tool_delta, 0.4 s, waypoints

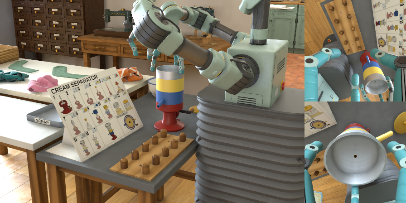R 77 407 1687, 0 100 0, 99 0 13, 136, tips 0 -76 147, 66 38 147, -66 38 146. L -21 294 1446, 0 100 0, -96 0 29, 67, tips 0 42 146, 36 -21 146, -36 -21 147. Base. Camera 675, 0 32 95, 100 0 0

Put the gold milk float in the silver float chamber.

R500500487500500500501t500500500i500500500m500500500 L500500500500500500501t500500500i500500500m500499500 B500500500
